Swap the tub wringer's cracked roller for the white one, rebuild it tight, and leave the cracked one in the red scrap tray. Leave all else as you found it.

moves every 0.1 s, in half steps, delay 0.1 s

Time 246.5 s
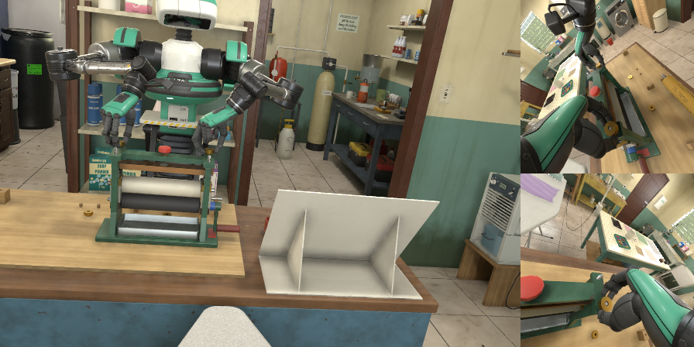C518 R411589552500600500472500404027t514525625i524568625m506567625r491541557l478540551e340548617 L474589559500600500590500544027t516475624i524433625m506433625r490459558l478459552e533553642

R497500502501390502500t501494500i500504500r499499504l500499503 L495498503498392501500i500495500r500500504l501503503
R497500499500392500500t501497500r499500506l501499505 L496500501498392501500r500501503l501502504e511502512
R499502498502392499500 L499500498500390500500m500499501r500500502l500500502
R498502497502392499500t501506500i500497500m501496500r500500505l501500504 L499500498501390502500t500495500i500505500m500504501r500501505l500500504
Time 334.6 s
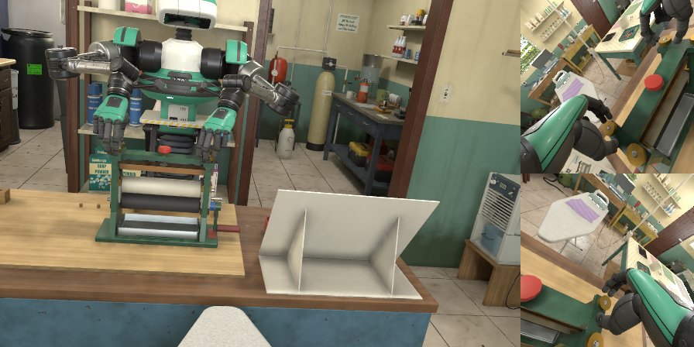C518 R413589537499600500519501402037t515520624i524573625m506573625r490540566l479539560e342548616 L476589544500600500514500599037t515479624i524427625m506427625r490460566l479461560e524558637

R498500497502392499500t500505500i500495500m500495500 L499500498500390500500t500495500i500504500m500505500
R498498497501396497500i500495500m500495500 L499500498502394499500i500504500m500505500
R502498499501404497500t500504500i500495500m500495500 L499500498502404499500t500496500i500504500m500505500
R500500500501412497500t500503500i500496500m500496500 L498498501502412499500t500496500i500504500m500504500e424484462
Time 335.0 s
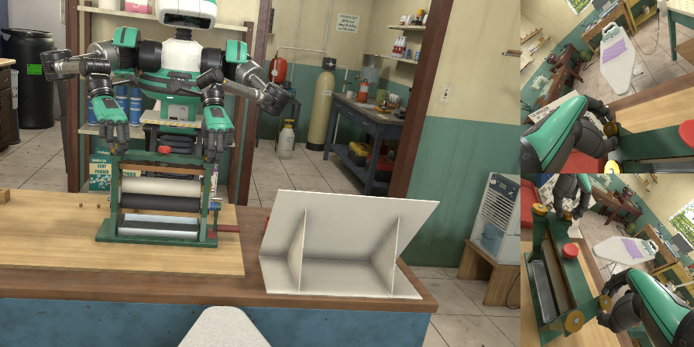C518 R412589537499600500584501446026t515525624i524567625m506567625r490540566l479539560e344551615 L475589544499600499437500578027t515475624i524432625m506433625r490460566l479461560e512558630

R503500501500422500500t500503500 L501500502502422499500t500499500i500499500m500501500
R501500502500434500500t500501500i500499500m500499500 L501500502502434499500t501494499i499501500m500502499r500500499l500500499
R501498502500478500500t501507498i499496498m500496498r500500498l500500499 L499500503502478499500t502487496i499505498m500505497r500500497l500500497
R500498500500528500500t501515496i499493498m499493497r500500497l500500497e471496507 L498498501502528499500t502481494i499508497m500508496
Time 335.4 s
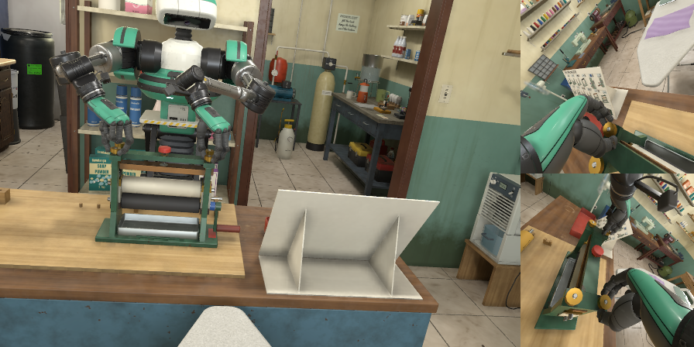C518 R413589537500600500599500486023t515527624i524565625m506565625r490540566l479539560e354550612 L475589544500600499411500546023t514472624i523434625m506435625r490460565l479461559e501556625

R500498500498572501500t502519495i499492498m499492497l501500497 L501498502502570499500t502484495i499507498r500500497l501500497
R500498500497594499500i499492498r500500497 L501498502500592500500t501483495i499507499m499510497r500500497e584508535
R500498500499602498500t501518494i499490497m500491497r500500497l501501498 L503498501500604500500l501499498
R502498499499602498500t501517495l500500498 L502498499500606500500r500500497l500499498
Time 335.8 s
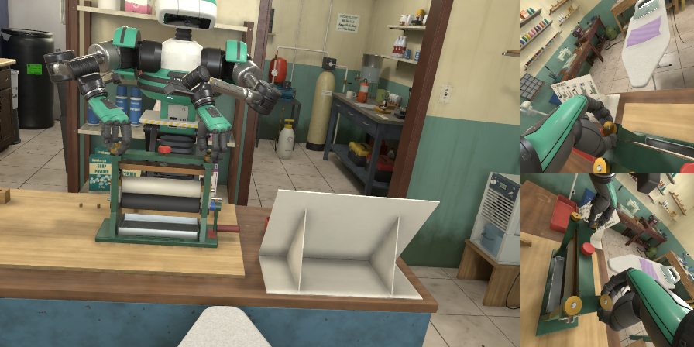C518 R412590537499600500575501434019t515529624i524564625m506563625r490540562l479540556e341549616 L475589544500600500450500586019t516470624i523436625m505436625r490460561l479460555e515558631

R502498499499606498500t501513496i499492498m500493497r500500497l500500498e497492499 L502498499500608500500l500500498
R502496499499612498500t501512497i498494499m500494498l500500498 L501498502501614502500t499484495i500505498m501508497r500499497l500500498
R502496499499616498500t501510497i498495499m500495498r500501497l500501498 L501498502501618502500t498486496m501507498l500499498
R502496499499618498500t501509498i499496499m500496499l500501498 L500498500499618503500t498488496
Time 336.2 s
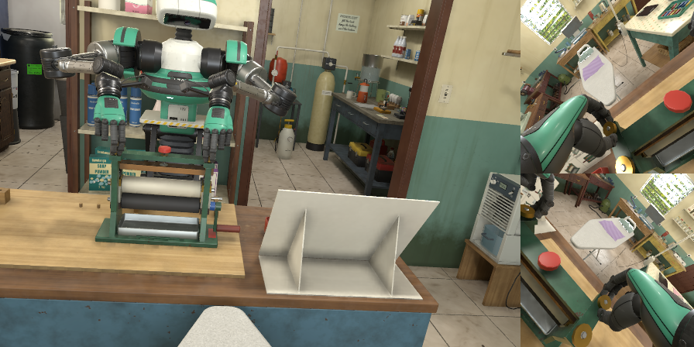C518 R412590537500600501510501400020t515528624i524563625m506563625r490540559l478540553e344548615 L476590544501600501523499597019t516470624i524436624m506436625r490459558l479460552e525559637

R502496499499612498500t501507498i500498499m500497499r500501498l500501498 L500498500498612501500t498488497i499504499m500507497r500499499l500499499
R500496500500600500500t502506498m500498499r500501499e584490475 L500498500498600501500l500499499
R500496500500588500500t502504499i500499500m500498499 L500498500498588501500t499492498i499503500m500505498
R500496500501578502500t501501500i499500500m500499500r500500501l500500501 L500498500499576503500t500498500i500501500m500501500l500501500
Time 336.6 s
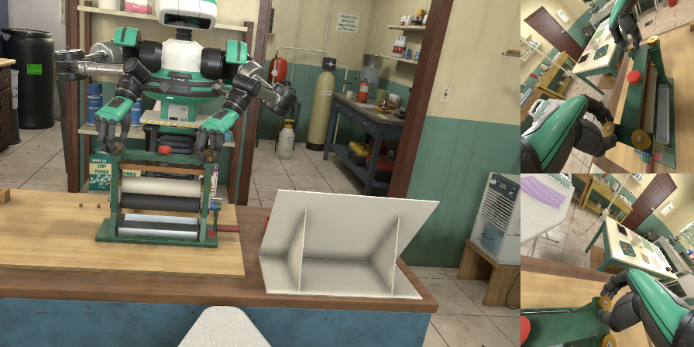C518 R412590537501600499444500417021t514527624i524563625m507564625r490541557l478541551e359547610 L476589544501600500580499560020t516471624i523436625m506435625r490458557l478458551e520558634

R501498502501556502500t500499500i500501500m500501500 L500498500499554503500t500501500i501500500m500499501r500501501l500501501
R501498502501506502500t500499500i500502500 L500498500500506500500t500501499i500499499m500499500
R499500503501456502500t500498500i500503500m500501499 L500498500500456500500t499502500i500498500m500498500
R498500504501418502500t500497500i500503500m500502499e418500514 L499498503500416500500t499502500i500497500m500497500e559514537
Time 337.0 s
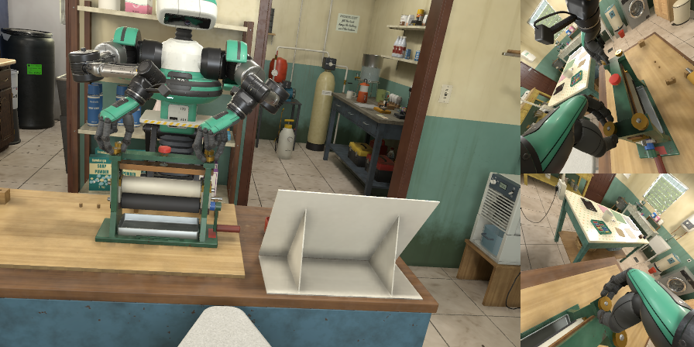C518 R413589536500600499431500427024t514525624i524564625m507565625r490541558l478541553e362547610 L476589544500600500589500546024t516473624i524434624m506434626r490459558l478459552e518557633

R498500504501398502500t500494500i500508500m500508500r500499502l500500501 L498500504500398500500t499506500i500493500m500493500r500500502l501500502e549518537
R498500504503388501500t501496500r500498503l500500503 L498498504500390500500r500502503l500500503
R498500501503384501500r500498503l501498505 L497498499499386503500i500497501r500500505l500501503
R497502499502384499500r500500502 L499500498498386501500r500500504l500500503
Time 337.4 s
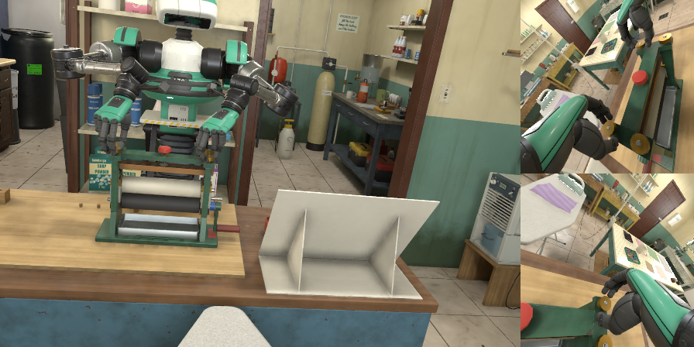C518 R413589537499600501503501400037t514520624i524572625m507573625r490539561l478540556e345548614 L476589544500600500529500596036t515478624i524427625m506427626r491461561l478460555e525559638

R499502498500386500500t501503500i500499500m500498500r500501505l501499504 L499502498500386500500t500497500m500503499r500499505l501501505
R499500498500390500500t500505500i500496500m500495500 L499498498502390499500t500495501i500505500m500506500
R499500498502394499500 L499498498502392499500t500495499i499503499m500503499l501501502
R500500500502400499500t500504500i500496500m500495500 L499498498502400499500t500499500i500503500m500501500
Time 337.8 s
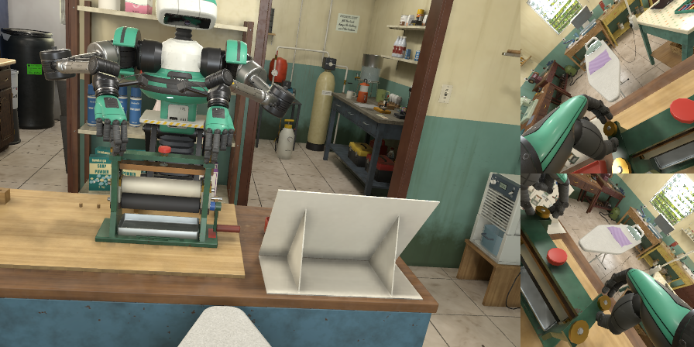C518 R412589537498600500565501424031t515524624i524570625m507570625r490540565l479539559e342550616 L476589544499600500464500593030t515475624i524430626m506431625r491460566l479461560e516559632

R502500499501408497500t500503500i500496500m500495500 L498500501502408499500t500496500i500505500m500504500
R503500501501420497500t500503500i500496500 L500500500502420499500t500495499i500503499m500503499r499500499l500500499
R501500502502428499500t500503500 L501500502502428499500t501487497i499505498m500506498r499500497l500500498
R501500502500464500500t500505499m500498499 L501500502502464499500t502481494i499506498m499507497r500500497l500500497
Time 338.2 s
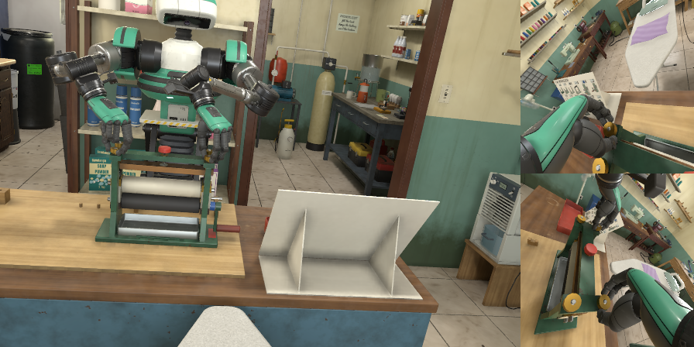C518 R412589537500600500598500480022t515527624i524566625m507564625r490540566l479539560e352551612 L475589544499600499414500551022t514472624i523435624m506435624r490460565l479461559e502558626

R502500499500514500500t501512497i499495499m499494498r500500498l500500497e485496503 L500500500501512497500r500500497
R500500500500560500500t502519494i499491497m499491496r500500497 L503500501501560497500t503482495i499507499m500507498r500500497l501499497
R501498502500588500500t502517495r500500497l501500497 L503500501502588499500r500500497e581508530
R501498502499600498500t502517495i499491497m500492497r500500497l501501498 L503500501503600501500t503483495i499507498r500500497l501499498
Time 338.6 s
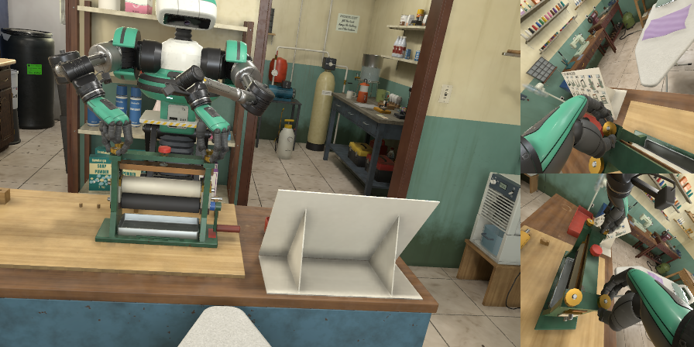C518 R412590537500600500592500460018t514530623i524565625m506563624r490540563l479539557e345551615 L475589544500600499426501567020t514470624i523436625m506436624r490460561l479460555e509559629

R503498501499602498500t503516496r500500497l501501498 L502500499502604499500r500499497l500500498
R503496501499604498500t503515496r500500497l500500498 L502500499500606500500l500500498
R504496499499610498500t503514496i498493498m500493498r500500497l500500498 L500500500501612502500
R504496499497616499500t503512497i499494499m500494498l500500498 L500500500501618502500t501483495r500499498l500499498
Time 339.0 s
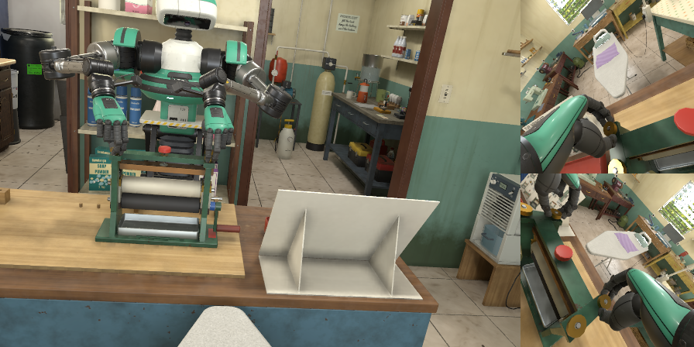C518 R412590537500600501535501406018t514530624i524564625m506563625r491540560l479540554e341548616 L476589544501600500497500600020t515471624i523436625m506436624r490459558l479460553e522560636

R503496498497616499500t503510497i499495499m500495498r500501498l500501498 L500500500499618503500
R503496498498614501500t503508498i499496499m500496499l500501498 L502500499499614503500
R503496498498604501500t503506498i499498499m500498499r499501499 L499500498498602501500r499499499l500499499
R502496499498592501500t503505499 L499500498498590501500t500487496i499506498m500505498
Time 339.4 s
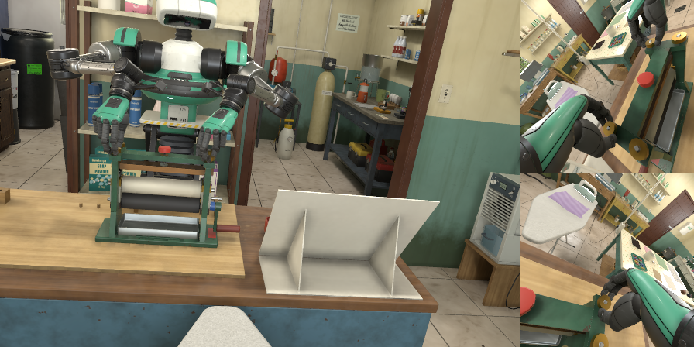C518 R412590537501600501467501405020t514528624i523564625m506563625r491541558l479541552e354548612 L476589544500600501562499579019t515470624i523435625m506436624r490458556l478459551e522560636

R502496499498580501500t501502500i500499500m500499500r500501500e581490484 L499500498498578501500t500495499i500502500m500502500r500499500
R502496499500566500500t500501500i501500500m500500499r501500500l500500501 L499500498500566500500t500501500i500499500m500499500r501501501l500501501
R502496499501522502500t500499500i500501500m500501500 L500498500500522500500i500499500
R502498499501472502500t501499500i500502500m500501500 L498500501500472500500t500501500i500498500m500498500
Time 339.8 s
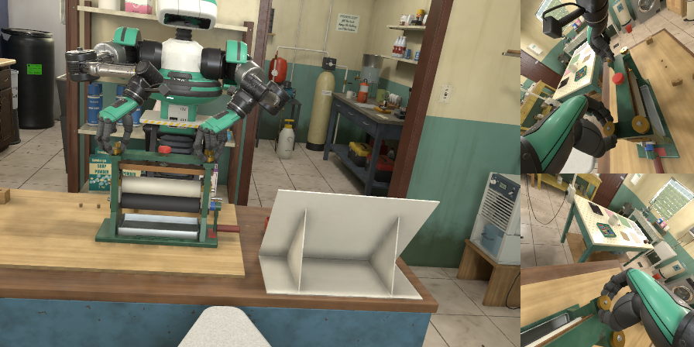C518 R413590537501600500426500433022t512527624i524564625m506564625r491541558l478541552e366547609 L475589544499600500592501540022t515473624i523435625m506436624r491458557l478459551e514556631

R500498500501426502500t501498500i500503500m500502500 L501500502501426497500t500501500i500497500m500497500e556518537
R498498501500400500500t502496500i500506500m500506500r500499501l500499501 L499500503502400499500t500505500i500495500m500494500r500500501
R497500502500388500500t502494500i500506501m500509500r499499502l500500502e404504526 L498498504500390500500t500506500m500494501r500501502l501501504
R497500502500386500500t501496500i500505500m500507500r499501505l501498505 L497498502498388501500i500496501m500495501r499501506l501501503
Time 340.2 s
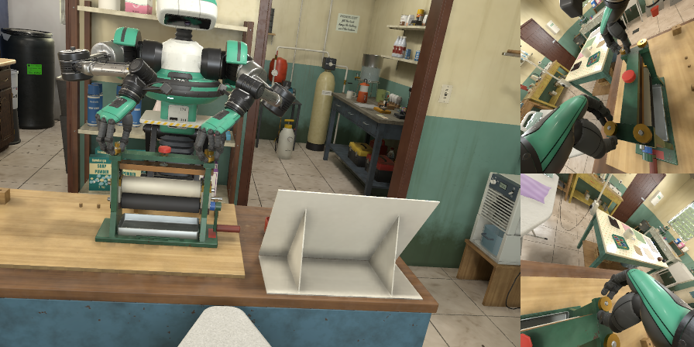C518 R413590537500600500469500405031t514523624i524569625m506569625r491540558l478541553e350548613 L476590544500600501560499580030t515476624i523430625m506431624r491459557l478459552e524559637

R498500501501386502500m500503500r499501505 L497498499498386501500r499501504l501502503
R499502498500386500500t501502500i500499500m500499500r500500506l500499504 L499502498500386500500t500499500i500499500m500501500r500500506l500501504
R499500498500390500500t501506500i500496500m500495500l500500503 L499498498500388500500t500495500i500505500m500505500l500500505
R496500498502394499500m500495500 L501498497500392500500t501494499i500503499m500502499l500500503
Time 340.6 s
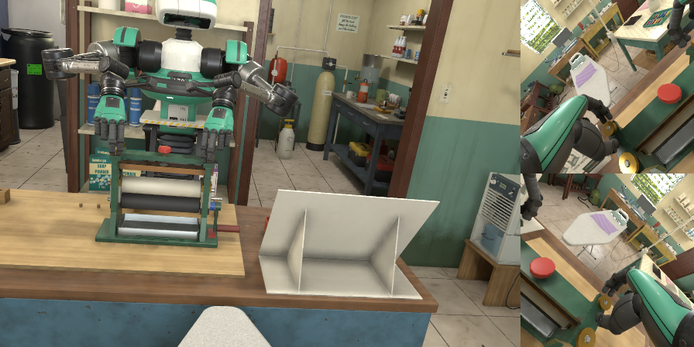C518 R413590537499600500553501415033t515523624i524571625m506572625r490540565l479539559e341550617 L476589544499600500478500597033t515477624i523429625m506430625r490460565l479461558e521559635

R499500498502398499500t500505500i500495500m500495500 L499498498502396499500t500497500i500502500m500502500
R502500499502406499500t500504500i500496500m500495500 L500500500502406499500t500497500i500504500m500504500
R503500501502416499500t500499500i500501500m500499500 L500500500502416499500t500503501i500503501
R501500502502426499500t500506499i500498500m500497499r500500499l500500499 L501502502502426499500i500504500m500504500e431478469
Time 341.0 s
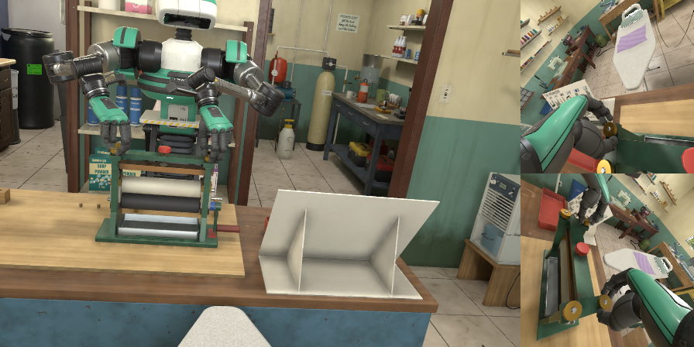C518 R412590537499600500593501464024t515527624i524567625m506566625r490540566l479539560e348551614 L475589544499600499423500564025t515474624i523434625m506434625r491460566l479461559e507558628

R501500502500440500500t501514496i499493498m500494497r500500497l500500497 L501500502503440498500t501494499m500502499
R501498502500466500500t501520494i499490498m500491497l501500497 L499498503502466499500t501485497i499505498m500505498r499500497l500499498
Rr500500497l501501497 L499498503502488499500t502478494i499508497m499508497l501500497
Ri499492498m499492497r500500497l501501498 Lt502482495r500500497l501499497
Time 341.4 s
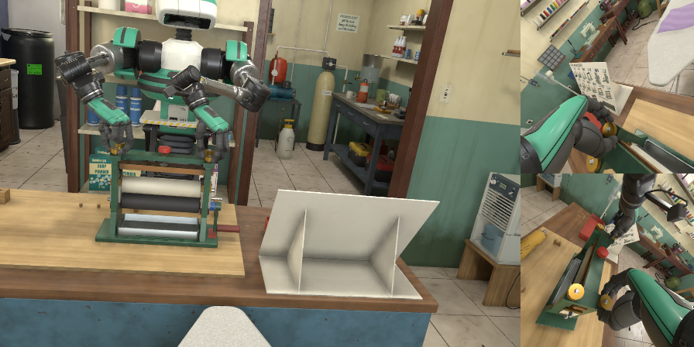C518 R412590537500600500600500491020t516530624i524565625m507564625r490540563l479539557e356550611 L475590544500600500409500541021t515471624i523435625m506435625r490460564l478461558e499555625

Rr500500497l500500498 Lt502482495i499509498m500509497r500500497l501499498
Rt500517495i499493498r500500497l500500498 Lm500509497l501499498
Rt500516495m500493497r500500497l500500498 Lt502483495r500500497l500500498
Rt500515496i499494498m500494498l500501498 Lt502486496i499507498m500506498l500500498
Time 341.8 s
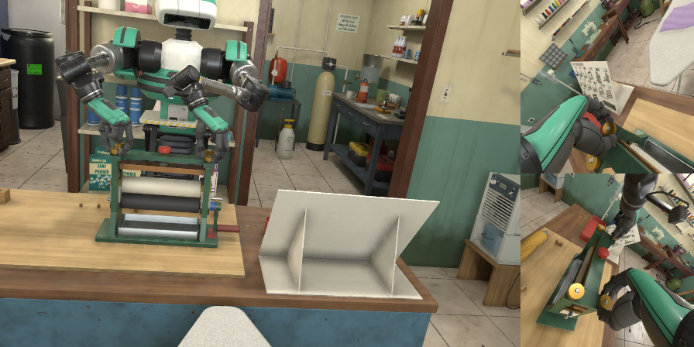C518 R412590537500600500600500491019t516530624i524564625m506564624r490540559l479540554e356550611 L475589544500600500409500541019t515471624i524436625m506436625r490460560l479460555e499555625

Rt499514496i499495498r500501498l500501498 L504498502t502489497i499505498m500505498r500499497l500500498
Rt499513496m500495498 Lt501492498i499504499m500504499l500499498
Rr500501499l500501499 Lt501493498i499503499m500503499r500499498l500499498
Rr499501499l500501499 L503498501r500499498
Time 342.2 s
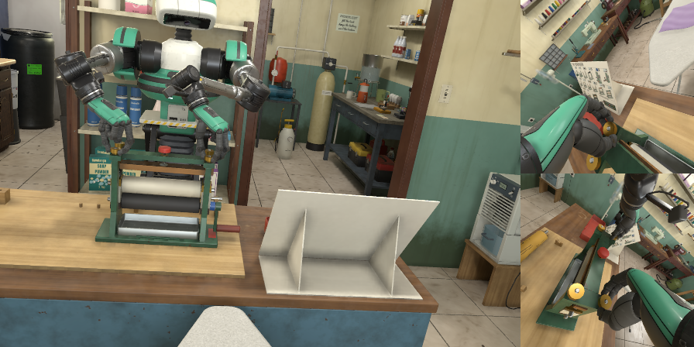C518 R412590537500600500600500491020t516529624i523565625m506564625r490541557l478541552e356550611 L475589544500600500409500541021t515472624i523435625m506436625r490459557l478459552e499555625

Rt499514496m500494498 Ll500499499
Rt500515496i499494499r500501499 Lt501490498i500504499m500504499r499499499
R502498499500520500500m500493498r500501499 L501498502500520500500t501488497i500505499m500505498r499498499
R502498499500546500500e447506519 L501498502500546500500
R500498500497574499500t499513496i499495498m500494498r500501499 L503498501498574501500t500488497i499506498m500505498r500499500
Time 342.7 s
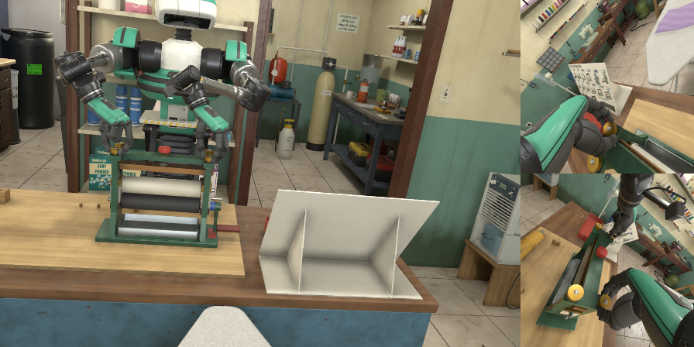C518 R412590537500600501596501472020t516529624i523564625m506564625r490542556l478542551e352551612 L476589544500600500418500558020t516471624i524436625m506437625r490457556l478458551e503556626

R500498500497592499500t499511497i500496499m500496498 L502498499498590501500t499489498
R500498500499600498500t499509497i500497499 L500498500500600500500t499490498i499505499m500504499
R502498499499602498500t500508498 L501498502500604500500m500503499
R502498499499606498500t500509498 L501498502498608501500t498493498i500503499m500503499
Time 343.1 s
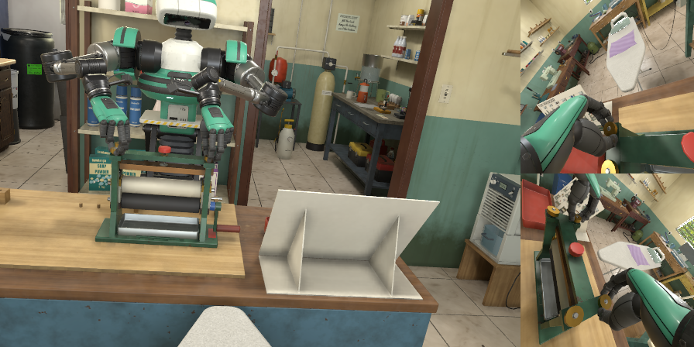C518 R412590537499600501564501423020t515529624i524564625m506565625r490543556l478542551e341550617 L476589544501600501464500593020t516471625i524435625m506437625r490457556l478458551e518559633

R502496499499612498500t501511497i499496499m500495498 L501498502498612501500t498495498i500503499m500502499r500501501l501501501
R501496497499616498500t501513496m500494498 L500500500498616501500t498497499i500502499m500502499r500501502l501501502e536498524
R501496497499618498500t502513496 L502498499499616503500i499504499r500501503l501501502
R501496497497614499500t502514496i499496499 L502498499499612503500t499494499i499506499m500505499
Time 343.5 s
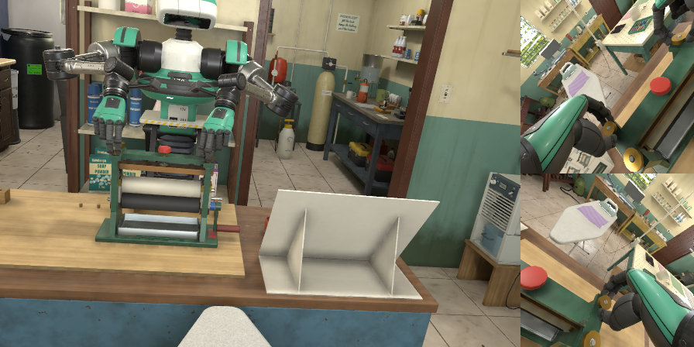C518 R413590537501600501492501400020t514529624i524564625m507564625r490543556l478542551e347548614 L476589544501600500540499592021t515471624i524434625m506436625r490458558l479459553e525559638

R499496498498602501500m499494498e586492473 L500498500499602503500t500489497i499508498m500507498r499500500
R499496498500588500500t502510498i499497500m499496499 L500498500498590501500t500493498i499506498m500505498r500500499
R499496498501578502500t501503500i500499500m500499500 L498498501498578501500t500498499i500501499m500501499
R498496501501560502500t501500500i500501500m501501500 L498498501500560500500t500501500i500499500m500499500
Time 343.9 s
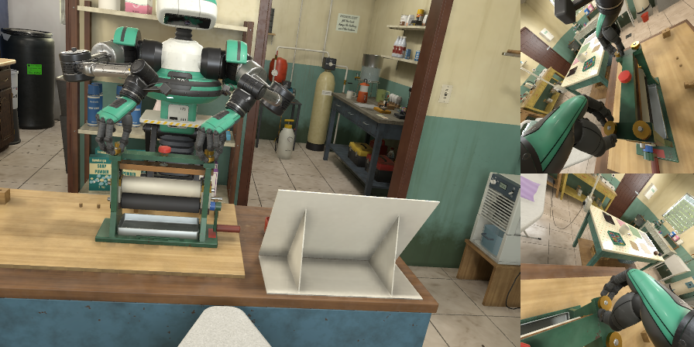C518 R412590537501600499435500424021t513527625i523563625m506564625r490543556l478542551e362548610 L476590544500600500586500550021t515471624i524434625m507436625r490458558l479459553e518557632

R499496503501512502500t501500500i500503500m501502500 L498498501501512502500t500502500i500498500m500498500
R498498501501462502500t501499500i500503500m500502500e460496505 L498498501501460502500t500503500i500498500m500498500
R497500502501420502500t501498500i500503500m500503500 L499498503500418500500t500503500i500497500m500497500
R498500504501398502500t500495499i500506500m500506500r500499502l500499501 L498498504500398500500t500506500i500494500m500493500r500500502l500500501
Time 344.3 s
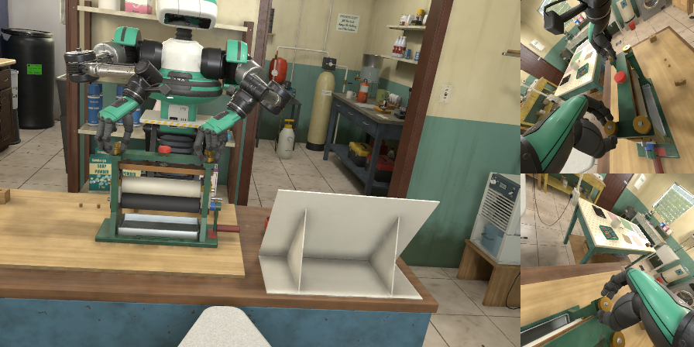C518 R413589536500600500447500415026t515525625i523566625m507567625r490543556l478542551e358547610 L476590544500600500577499563027t515474624i524431625m506433625r490458558l479459553e521558634

R498502504503388501500t500494499i500506500m500506500r500498504l500498504 L497498502500390500500i500496500l500502503
R497502502503386501500t500496500i500505500r500497504l501497504e421502527 L497500502500388500500t500504500l501502503
R497502499503386501500r500499505l501499505 L497500499500386500500i499500500r500500502l501502503e496492493
R499502498502386499500t501502500i500499500m500498500r500500507l501500505 L499500498498386501500t500498500i499501500m500502500r500502506l500500504
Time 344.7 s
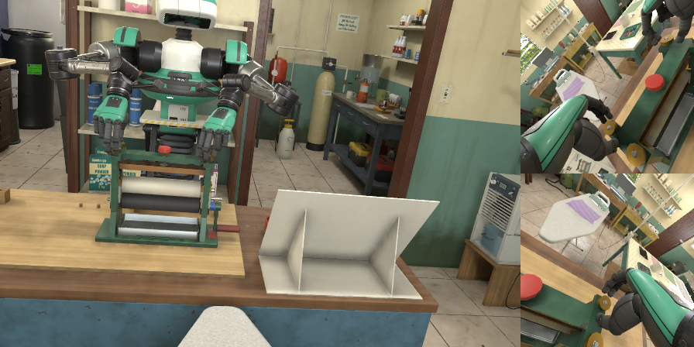C518 R412590537499600501521501402038t514520624i523573625m507573625r490540561l479539555e343548615 L476590544500600501512499599037t515479624i524427625m507427625r490458561l479461556e525559637

R500500500502388499500t501506500i500496500m500495500l500500504 L499498498500388500500t500495500i500505500m500505500
R499500498501392497500 L499498498500392500500m500505500
R500500500501398497500t500504500i500496500m500495500 L499498498502398499500t500496500i500505500m500505500r500500501
R502500499501408497500t500504500i500496500m500495500 L500500500502408499500t500497500i500505500m500504500
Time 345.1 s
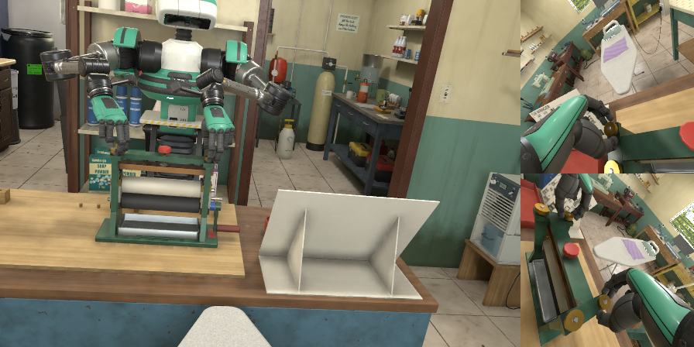C518 R412589537500600500586500448026t515526624i523568625m507567625r490541566l478539559e343551616 L476589544499600499436500577026t515474624i524433625m507434625r490460566l478461559e514558630

R501502502500418500500i500496500 L500500500502418499500t500500501e424484467
R503500501500428500500t500501500i500499500m499499500 L500500500502426499500t501497499i500501499m500501499r500500499
Rt500508498i500496499m499496498r500500498l500500499 L501500502503458498500t501489497i499503499m500504498r500500498l501500498
R501500502500510500500t501515496i499493498m499493497r500500497l501500497 L499500503502510499500t502482495i499506498m499507497r500500497
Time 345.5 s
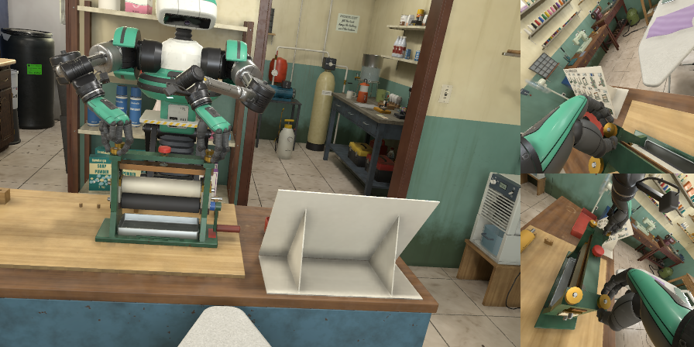C518 R413590536500600500599500484020t516529624i524565625m506563624r490541565l478539559e354550612 L475589544500600500412500547021t515472624i523436625m507435625r490460565l479461558e501555625

R498498501500556500500t501519494i499491497m500492496 L501498502502556499500t502483495m499508497r500500497l501499497
R499498503500586500500m500494498r500500497l501501497 L502498503500586500500t502482495i499507498m499509497r500500497
R501498502499598498500i499490498m500492498r500500497e438488523 L504498502500600500500i499507498m500509497r500500497l501500498e587508540
R503498501499602498500t503516495r500500497l500500498 L503498501500604500500t499483495r500500497l500500498
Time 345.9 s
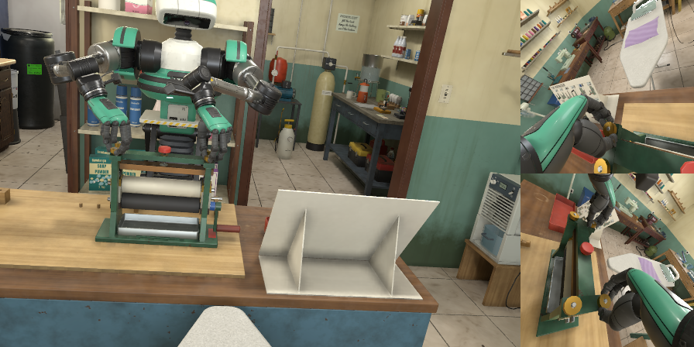C518 R412590537499600501579501439018t514530624i524565625m506562624r490541562l479540555e343550616 L475589544500600500444500583019t517471624i524437624m506437624r490460561l479460556e514558630

R503498501499604498500t503515496i498491498r500500497l500500498e483490507 L501498502500606500500r500500497l500500498
R503498501499610498500t503512497i498494498m500495498l500500498 L501498502498612501500t497484495m500508497r500499497l500500498
R503498501499616498500t503509498i499496499m500497499r500501497l500501498 L503500501498616501500t497486496i499506498l500499498
R504496499499618498500t503506498i499497499m500498499l500501498 L503498501498618501500t498487496m500507497r500499498l500499498
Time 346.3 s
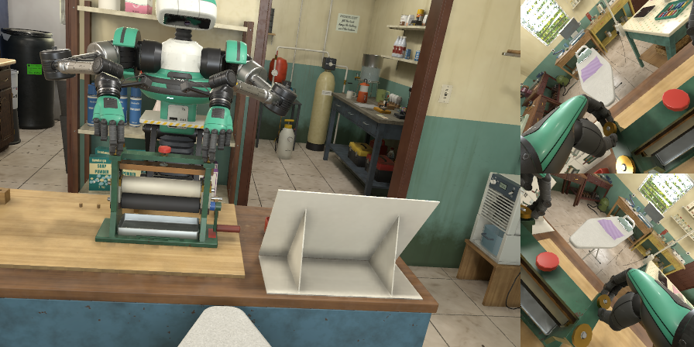C518 R412590537500600501517500402019t514529624i524564625m506562625r490541558l479540553e343549616 L475590544501600500515499599019t516470624i524437624m506436625r490460558l479460553e525559637

R503496498500616500500t502504499i500499499m500500499e578492472 L504498499499616503500t498488497i499505499
R503496498500604500500t502503500r499501500l500501500 L502498499499606503500t498489497r499499499l500499499
R504496499498592501500m500501500r499501501l500500501 L502498499498592501500t498491497i499504499m500506498
R503498501501580502500t501502499i500500501m500500501r500500501 L502500499498580501500t499496499i500502499m500503499r500499500
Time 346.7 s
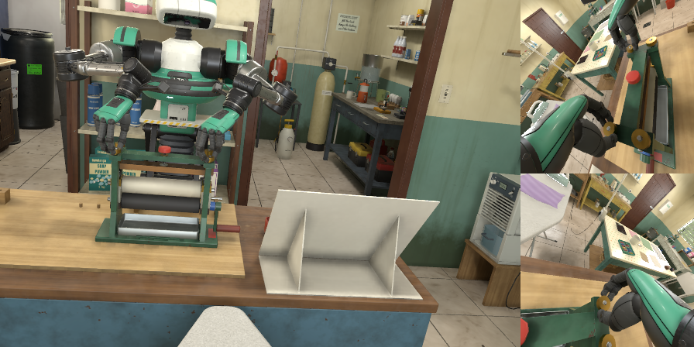C518 R412590537501600499448500415021t514527625i524564624m506562624r490542558l478541552e357548611 L475590544501600500576499565019t516471624i523437625m506436625r490459557l478459551e521557635

R503498501501570502500t501501499r501499500l500499500e576490487 L502498499498570501500t500500499i500500499m500499500r501501500l500501501
R502500499501528502500t501500499i500501500m500501500l500500499 L502498499501528502500t500501500i500499500m500499500
R502500499501476502500t501499500i500502500r500500499 L502498499500476500500t499502500i500499500m500498500
R498500501503430501500t501499500i500504500m500502499 L501498502500430500500t499502500i500498500m500498500e555512535
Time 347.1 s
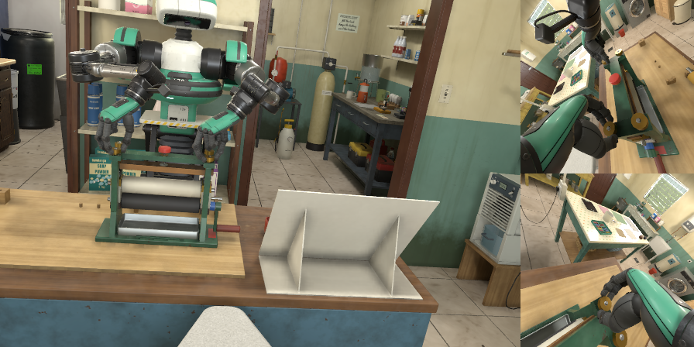C518 R413590536500600500432500427024t514525624i524565625m506564625r491541558l478541552e364547610 L476590544500600500588500548024t516473624i524434625m506434625r491460557l478460552e517556632

R498500504501404502500t501497500i500505500m500505500l501500500 L499498503500404500500t499504500i500496500m500496500r500500501
R498500504501390502500t500494500i500506500m500509500r500500503l501499504 L498500504500390500500t499506500i499494500m500494500r499500503l501501503e538518532
R499500503501386502500t500496500m500507500r500499504l500499503 L497500502498386501500i499493500r500501504l501501504
R497500499503386501500i500503500 L497500499498386501500i500497500r500500506l500501502
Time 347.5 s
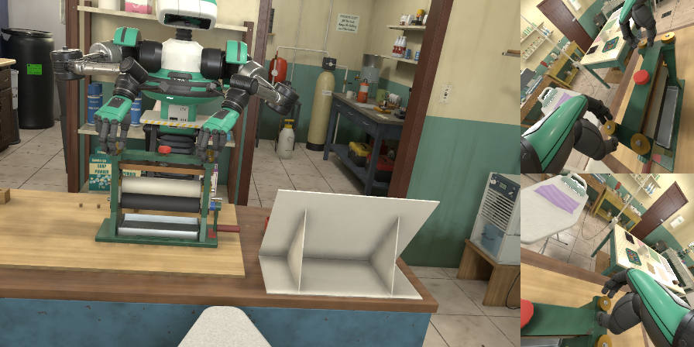C518 R413590537499600500495500400037t514520624i524572625m506572625r491541560l479540554e347548614 L476590544501600500536499593035t515478624i523427625m506428625r490460560l479461555e525559638

R499502498502386499500r500498503l501498503e451502521 L498498497500386500500l500500502
R499502498502388499500t501506500i500495500m500496500r499500505l501499505 L496498498501388502500t500495500i500504500m500505500r499500505l500500504
R499500498501392497500t501505500i500496500 L499498498500392500500t500496500
R499498498502396499500t500505500i500495500m500496500 L500500500500398500500i500503500m500505500
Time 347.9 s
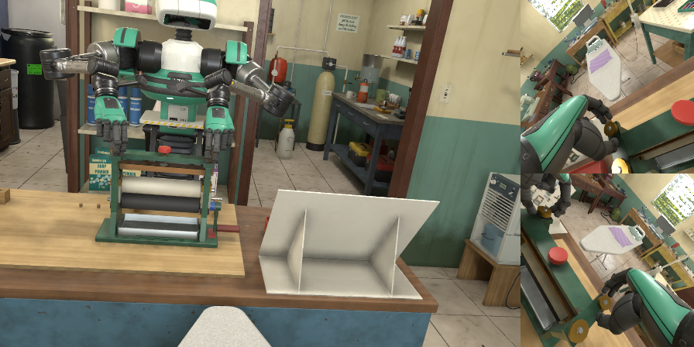C518 R412590537499600500566501425030t515524624i524569625m506570625r490540565l479539559e341550617 L476589544499600500462500592030t515475624i523429625m506431625r490460566l478461559e518560633

R500500500502404499500t500504500i500495500m500496500r500500501 L500500500502406499500t500497500i500503500m500505500
R503500501502414499500m500496500 L498500501502414499500i500503500
R501502502502426499500t500503500i500499500m500496500 L498500501503424498500i500503500
R501500502500446500500i500498499m500500499 L499500503503446498500t500502500i500503500
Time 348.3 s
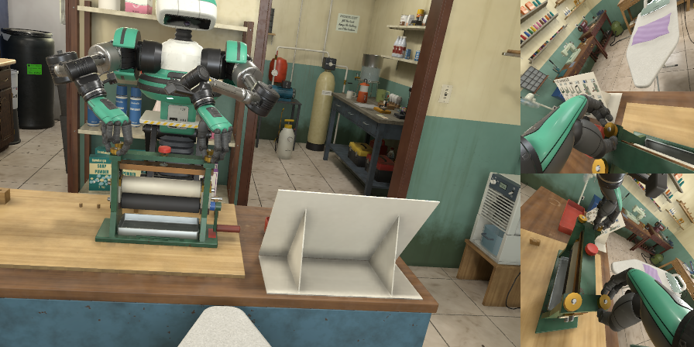C518 R413590537500600500597500475023t515527624i524566626m506565625r490540566l479539560e351551613 L476589544499600499416500555025t514474624i523433625m506436625r490460566l478461559e504558626

R500498500500494500500t501510497i499495498m500498498r500500497l500500498 L499500503502494499500t501499500i500499500
R500498500500542500500t501514496i499493498m500495498l501500497 L501500502502542499500t501493499i500501500m500503499r500499498l501500499e541502514
R500498500499580498500t500507498i499497499m500499500r500500497 L501500502502578499500t502486497i499504499m500506498r500500497l501500497
R500498500497596499500t499507498i499496499m500499500r500500497l501501497 L501498502500596500500t502482495i499508498m500509497
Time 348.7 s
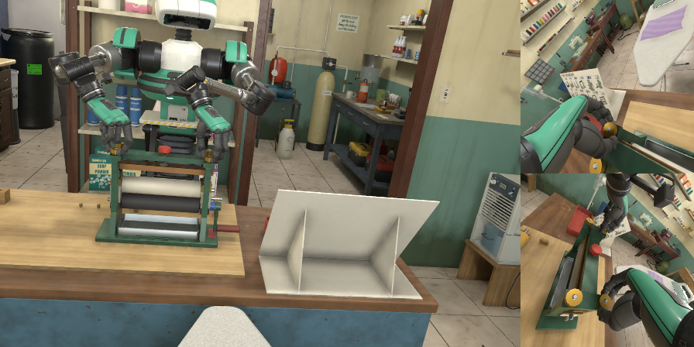C518 R412590537499600501591501459021t516529624i524565625m506565624r490540563l479539557e347551614 L476589544500600500427500568021t516472624i523435625m506437625r490460565l479461558e508558628

R502498499499602498500t500509498i499495499m500497499r500500497 L501500502500604500500t501482495m500509496r500500497l501500497
R502498499499604498500t501511497i499494499m500496499r500500497l500500498 L500500500500604500500i499507498m500510496r500500497
R502496499499608498500t502513496i499493498m500495498r500501497l500500498 L500500500501608502500t499483495i499508498r500500497l500500498e561500536
R502496499499614498500t502515495i499493498m500495498l500500498 L500500500501614502500t498483495r500500497l500500498
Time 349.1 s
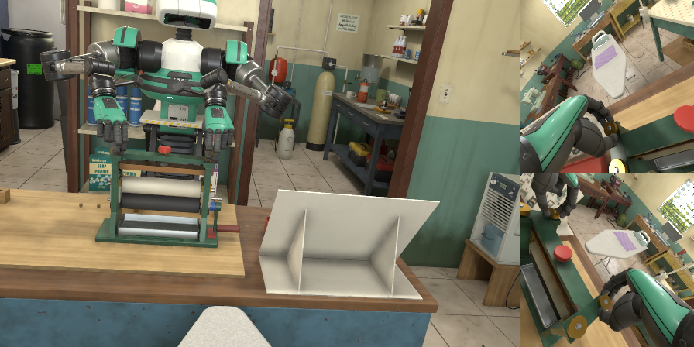C518 R412590537500600501542501409020t515529624i524564625m506565624r490540559l479539554e341549617 L476590544501600500489500599019t517471624i523435625m506438625r490460561l479461555e522560636

R502496499499616498500t502516495i499493498m500494498r500501497l500501498 L500498500501618502500t498484495l500500498
R501496497499616498500t502518495i498491498m500492498 L500498500498616501500t498485495i499507498r500499497l500499498
R501496497498610501500t503518495r500501498l500501499e585490472 L500500500499608503500t497487496m500508497l500499498
R499496498498598501500l500501499 L498500501499598503500t496488496i500507498m500507497r500499498
